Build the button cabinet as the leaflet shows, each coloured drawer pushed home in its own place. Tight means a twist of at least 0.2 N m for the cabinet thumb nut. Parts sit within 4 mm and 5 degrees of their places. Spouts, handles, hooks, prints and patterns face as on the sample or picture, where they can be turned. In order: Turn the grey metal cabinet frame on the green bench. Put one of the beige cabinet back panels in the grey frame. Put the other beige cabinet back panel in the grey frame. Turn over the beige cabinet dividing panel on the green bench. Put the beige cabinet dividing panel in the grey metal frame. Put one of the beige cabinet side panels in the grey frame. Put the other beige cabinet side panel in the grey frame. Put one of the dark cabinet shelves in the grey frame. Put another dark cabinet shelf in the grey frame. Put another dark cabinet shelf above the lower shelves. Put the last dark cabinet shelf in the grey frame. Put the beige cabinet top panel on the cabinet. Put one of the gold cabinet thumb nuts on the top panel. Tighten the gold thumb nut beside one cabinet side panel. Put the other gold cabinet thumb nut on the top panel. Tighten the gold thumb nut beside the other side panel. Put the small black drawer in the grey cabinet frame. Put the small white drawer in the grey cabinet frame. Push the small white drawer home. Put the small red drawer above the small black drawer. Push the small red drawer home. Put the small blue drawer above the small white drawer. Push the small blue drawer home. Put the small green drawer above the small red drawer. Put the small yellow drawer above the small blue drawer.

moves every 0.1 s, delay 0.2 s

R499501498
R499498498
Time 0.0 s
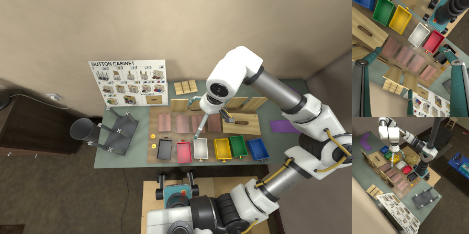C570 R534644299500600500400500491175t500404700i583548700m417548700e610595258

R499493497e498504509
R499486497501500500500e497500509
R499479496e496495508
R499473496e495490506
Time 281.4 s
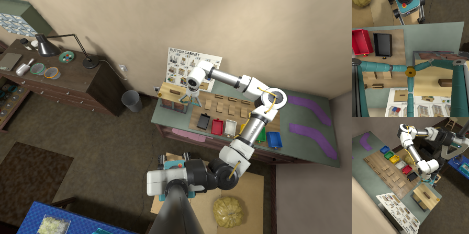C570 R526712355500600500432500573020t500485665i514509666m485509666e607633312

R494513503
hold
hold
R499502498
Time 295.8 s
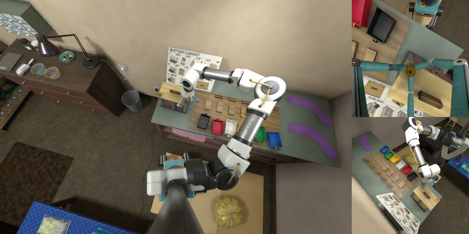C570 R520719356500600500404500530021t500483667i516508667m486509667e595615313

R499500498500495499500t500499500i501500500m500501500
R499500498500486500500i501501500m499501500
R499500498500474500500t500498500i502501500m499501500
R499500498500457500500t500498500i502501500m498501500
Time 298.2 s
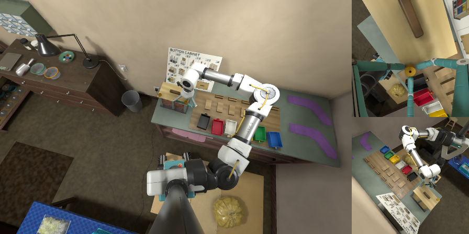C570 R520718356500600500593500536032t500477667i520511667m480512667e601631316

R499500499500425500500
R499501499500424500500e498510504
R499501498500424500500
R499500498500424500500
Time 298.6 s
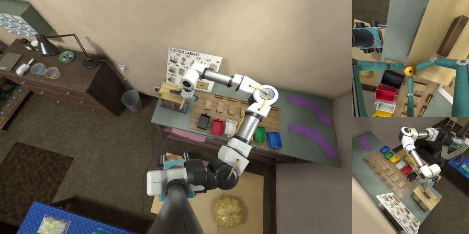C570 R520718356500600500537500593032t500477667i520511667m480512667e601634317

R499500498500426500500
R499500499500436500500e497509504
R499501499500450500500
R499500499500468500500
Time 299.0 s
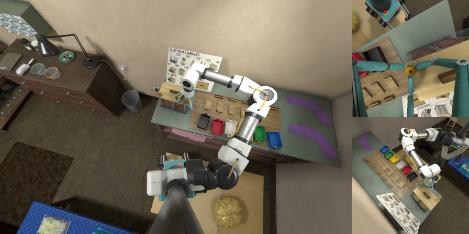C570 R520719356500600500457500590032t500477667i520511667m480512667e602637317

hold
hold
hold
hold
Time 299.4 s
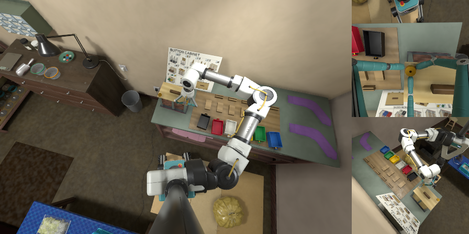C570 R520719356500600500429500570032t500477667i520511667m480512667e602637317

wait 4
R498500498501501500500t500504500i496498500m504497500
R498500498501502500500
R499500498500503500500t500504500i496498500m504497500
R499500498500503500500t500504500i496498500m504498500
R499500499500503500500t500500501i499500500m501500500
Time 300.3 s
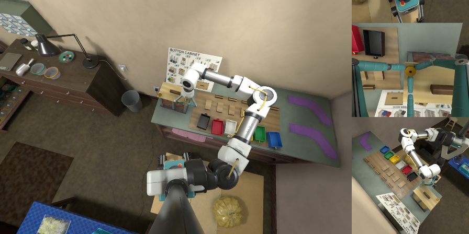C570 R520719356500600500429500570026t500481667i517510667m483510667e602637317

R499501499500505500500t500503498i495497497m504497497
R499501499500514499500t500507495i491495494m509494494
R499501498500526500500t500509494i488493493m511493493
R499500498500545500500i489494494
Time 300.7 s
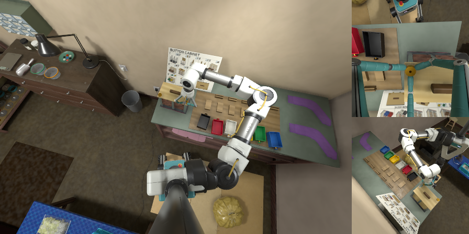C570 R520718356500600500431500573023t500482668i516509668m485509667e602637317

R499500498500562500500t500508496m510494495
R499500498500573500500
R499500499500578500500e494492502
R499500499500580500500
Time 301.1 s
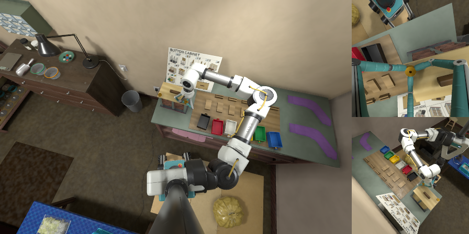C570 R520719356500600500466500594021t500483666i515509666m485509666e602637317

R499500499500581500500
R499500499500582500500
R499500499500582500500e495495502
R499500499500582500500
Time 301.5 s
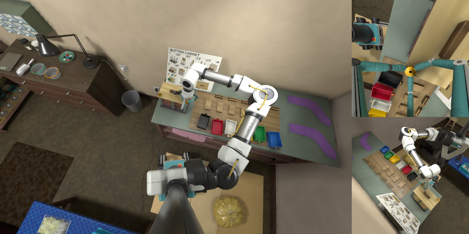C570 R520719356500600500549500587021t500483666i515509666m485509666e601635317

R499500498500581500500
R499500499500581500500e494494502
R499500498500581500500
R499500498500582500500
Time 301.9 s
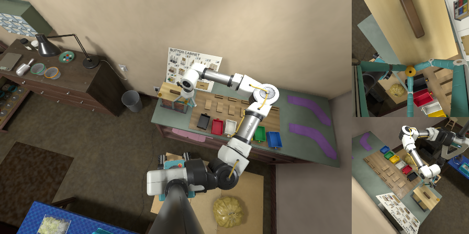C570 R520719356500600500599500516021t500483666i515509666m485508666e601632317

R499500498500582500500
R499500499500581500500e493493502
R499500499500581500500
R499500498500581500500
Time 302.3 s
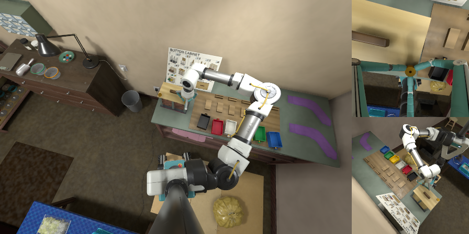C570 R520719356500600500575500434021t500483666i515509666m485508666e600629316

R499500498500581499500
R499500498500582500500e491491502
R499500498500582500500
R499500499500582500500
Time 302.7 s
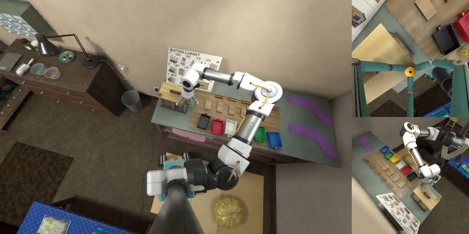C570 R520719356500600500496500400021t500483666i515509666m485509667e599625315

R499500498500581500500
R499500499500581500500
R499500498500579499500e489490502
R499500498500569499500
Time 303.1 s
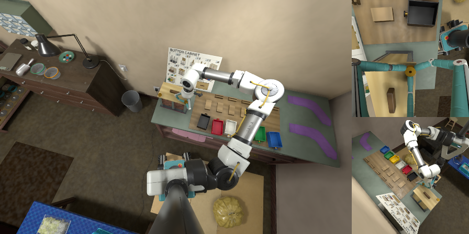C570 R520719356500600500420500441021t500483666i515509666m485509666e597621315

R499500498500554500500
R499500498500535500500
hold
hold
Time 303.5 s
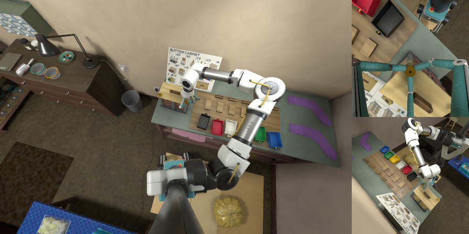C570 R520719356500600500401500514021t500483666i515509666m485509667e595616314

hold
hold
hold
R499500498500498500500t500506497i492496496m508496496
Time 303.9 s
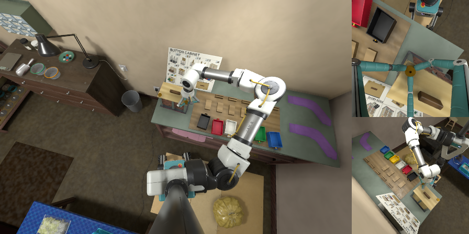C570 R520719356500600500404500529021t500483666i515509666m485508666e595616313

R499500498500495500500t500502499i497499499m503498499
R499500498500486500500t500499500i501500500m500500501
R499500499500474499500t500499500i501500500m499501500
R499500499500457499500t500498500i502501500m499501500
R499500499500442500500t500498500i502501500m498501499e500515507
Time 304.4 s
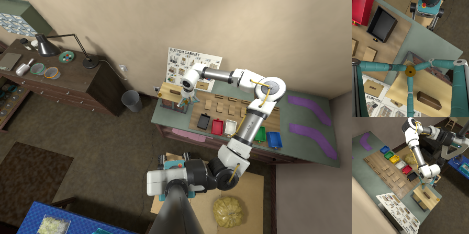C570 R520719356500600500403500524023t500482666i515509667m484509667e595616314

R499500499500432500500t500497500i503501500m498502500
R499500499501427500500m498502500
R499500498501425500500
R499500498500425500500i501501500
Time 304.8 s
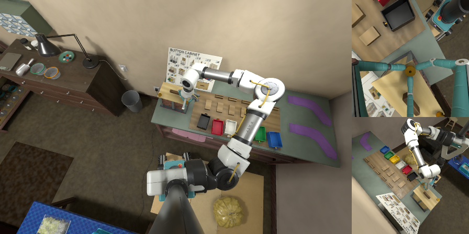C570 R520719356500600500402500479027t500480666i517510667m482510667e596619314

R500501498500425500500t500499500m499500500e500518507
R500501499500425500500t500499501
R499501499500424500500
R499500498501424500500e498514506
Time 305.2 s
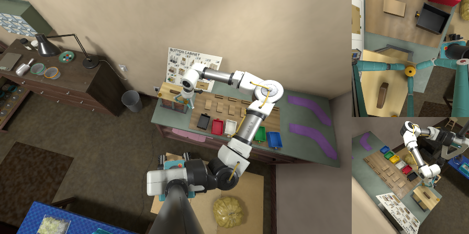C570 R520719356500600500457500410032t500478667i520511667m481511667e598624315

R499500498500424500500
R499500498501424500500
R499500498500424500500
R499501498500424500500e499513505
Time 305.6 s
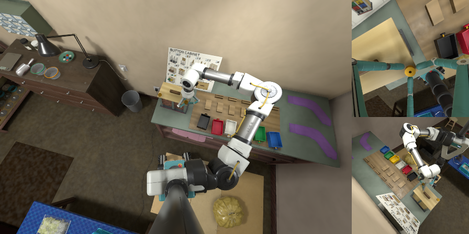C570 R520719356500600500537500407033t500477667i520512667m480511667e599627316

R499500499500425500500
R499500499501425500500
R499500499501425500500
R499500498500424500500e497512505
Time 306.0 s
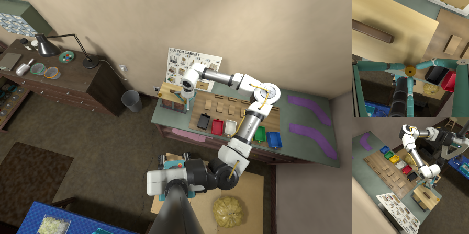C570 R520719356500600500594500465033t500477667i520512667m480511667e600630316

R499500498500424499500
R499500498500424499500
R499500499500424500500e497512505
R499501499500424500500
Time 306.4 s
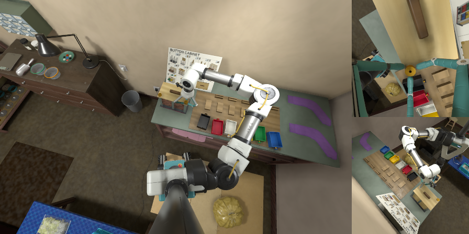C570 R520719356500600500589500545033t500477667i520512667m480511667e601633317

R499501499500424500500
R499501498500425500500e497509504
R499500498500425500500
R499500498500426500500
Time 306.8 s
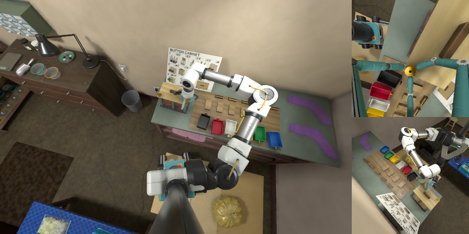C570 R520719356500600500526500596033t500477667i520512667m480511667e601635317

R499501498500436500500
R499501499500449500500
R499500499500468500500
hold
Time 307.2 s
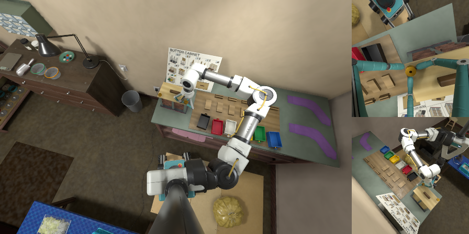C570 R520719356500600500450500586033t500477667i520512667m480511667e602638318

hold
hold
hold
hold
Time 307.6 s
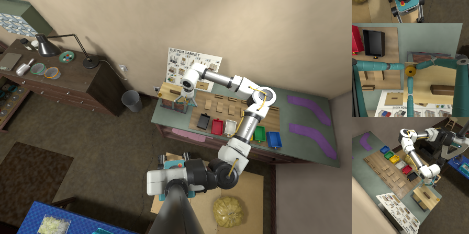C570 R520719356500600500428500569033t500477667i520512667m480511667e602639318

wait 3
Rt500505500i496498500m504498500
R499500498500502499500
Rt500505500i496498500m504498500
R499500498500503500500t500505500i496497500m504498500
R499500499501503500500t500501500i500499500m501500500
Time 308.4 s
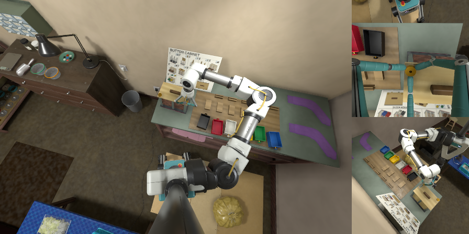C570 R520719356500600500428500570025t500482668i517510667m484509667e602639318

R499501499501505500500t500503497i496497497m504497497
R499501499500514500500t500507495i491495495m508495495
R498501498500527500500t500510494i488494493m511493494
R499500498500546500500t500509495m510494495
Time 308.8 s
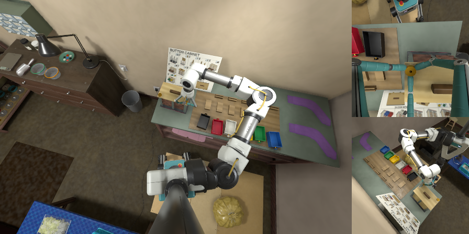C570 R520719356500600500432500573022t500483667i516509667m485509667e602639318

R499500498500562500500
R499500499500573500500e493493502
R499500499500578500500
R499500499500580500500
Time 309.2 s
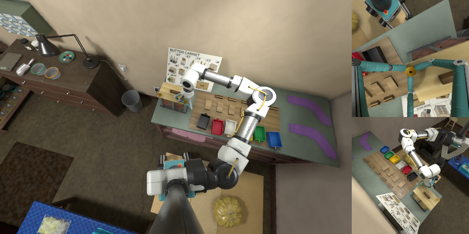C570 R520719356500600500475500597021t500484666i515509667m485509666e602638318

R499500499500581500500e494493502
R499500499500581500500
R499500499500582500500
R499500499500582500500
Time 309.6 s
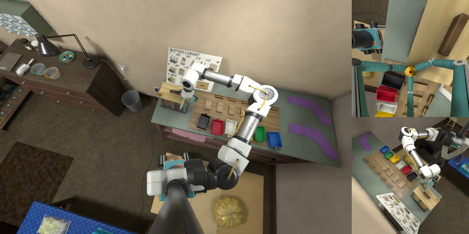C570 R520719356500600500558500581021t500484666i515509666m486508666e601635317

R499500499500582500500e495495502
R499500499500581500500
R500500499501581500500
R500500499501581500500
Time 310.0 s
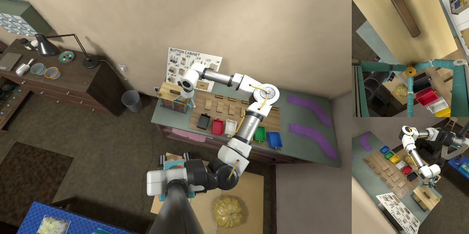C570 R520719356500600500600500506021t500484666i515509666m485508666e601632317

R500500499500582500500e494494502
R500500498500582500500
R500500498500582500500
R500500498500581500500
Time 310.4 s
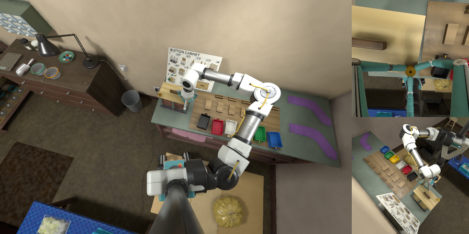C570 R520719356500600500567500426021t500484666i515509666m485508666e600629316

R499500498500581500500e492492502
R499500498500581500500
R499500498500581500500
R499500498500582500500
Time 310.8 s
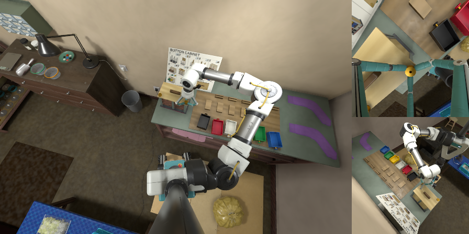C570 R520719356500600500485500401021t500484666i515509666m485508666e599626316

R499500498500582500500e490491502
R499500498500582500500
R499500498500579500500
R499500498500568500500
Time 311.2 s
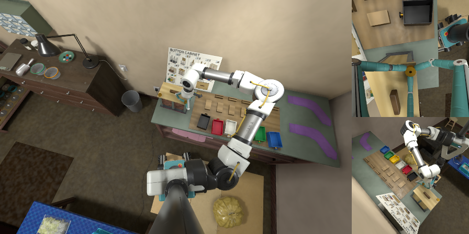C570 R520719356500600500414500450021t500484666i515509666m485508666e598622315

R499500498500554500500
R499500498500535499500
Rt500508496i489495494m511494494
hold
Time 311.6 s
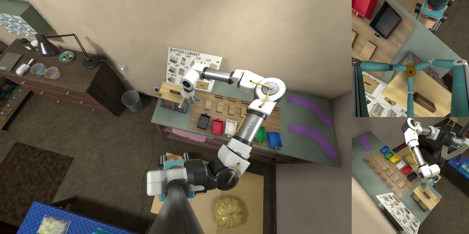C570 R520719356500600500402500519021t500484666i515509666m485509666e596617314

hold
hold
hold
R499500498500498500500t500506498i492496496m508496496
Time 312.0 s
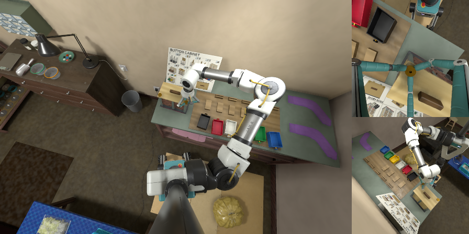C570 R520719356500600500404500529021t500484666i515509666m485508666e595616314

R499500498500495500500t500502499i497499499m503498499
R499500498500485500500t500499500i501500500m500500501
R499500499500473500500i501500500m499501500
R499500499500456500500t500498500i502501500m499501500e500512506
R499500499501440500500t500498499i502501499m499502499
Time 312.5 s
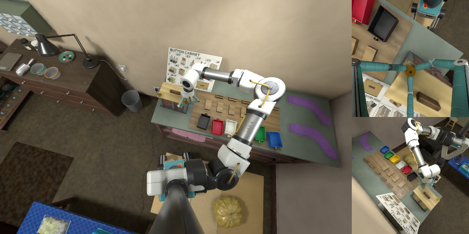C570 R520719356500600500402500520023t500482667i516510667m484508667e596617314

R499500499501430500500t500497499i503501499m498502499
R499501498500425500500i502501500
R499501498500423499500t500498501m498501501e500516507
R499501498500422499500i501500501
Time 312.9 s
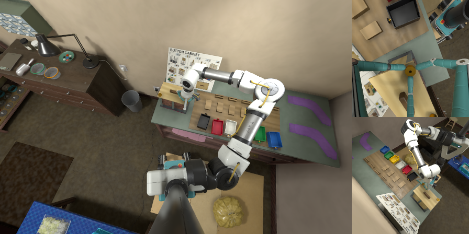C570 R520719356500600500409500458029t500479666i519511666m482511666e597620315

R499500498500422500500t500499501
R499500498500422500500
R500500499500422500500e500517506
R499500499500422500500
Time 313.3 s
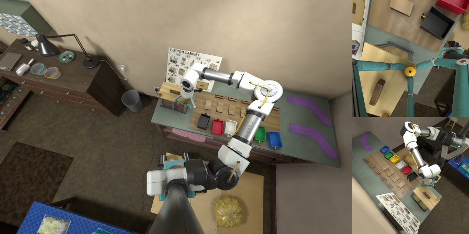C570 R520719356500600500471500404032t500477667i520511667m481511667e598624316

R499500499501422500500
R499500499501422500500e498512505
R499501498500422500500
R499500498500422500500
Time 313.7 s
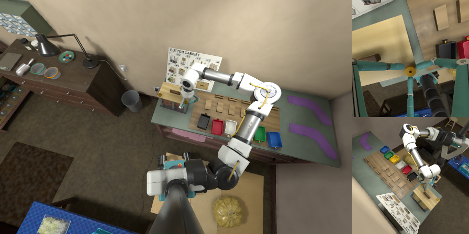C570 R520719356500600500554500416032t500477667i520511667m481511667e600628316

R499500498500421500500
R499500499500421500500e498513505
R499501498500422500500
R499500499500422500500
